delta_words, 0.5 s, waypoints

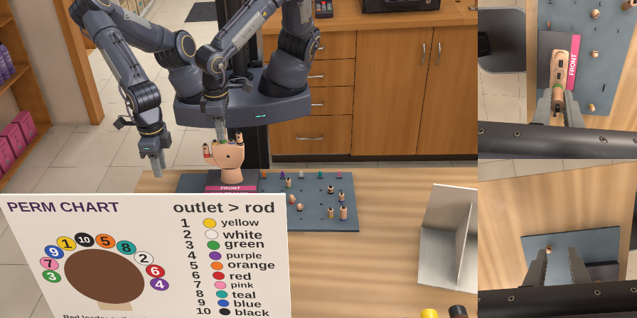R -291 793 1096, 0 100 -1, 13 1 99, 29. L -117 742 1171, 0 100 0, -11 0 -99, 15. Camera 1737, -5 58 81, 100 9 0

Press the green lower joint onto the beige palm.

R right 1 L right 1 down 14 tipaway 0 close 15
